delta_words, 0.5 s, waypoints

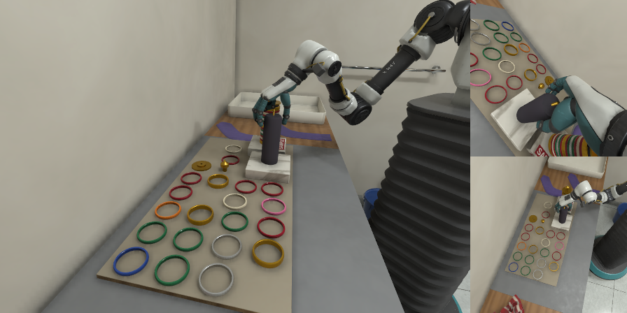R 123 243 733, 0 100 1, -99 0 -15, 64, tips 14 7 125, 24 86 126, 6 86 126, -10 40 60, -21 40 54. Base. Camera 438, 1 45 89, 100 -2 0

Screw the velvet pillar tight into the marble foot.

R right 3 up 1 near 1 ccw 60 open 1t501500500i500501500m500501500r500500503l500500505 B500500500
